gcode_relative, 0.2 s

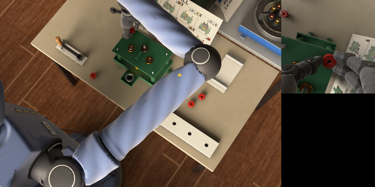R 729 31 981, -1 1 -100, 97 24 0, 20, tips 0 -22 176, 15 21 177, -15 21 177. Base. Camera 196 -504 2509, 19 20 -96, 59 -81 -5

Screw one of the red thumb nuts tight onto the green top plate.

G91 G1 X0.0 Y0.0 Z0.0 A0.0 B0.0 C0.0 S4.8
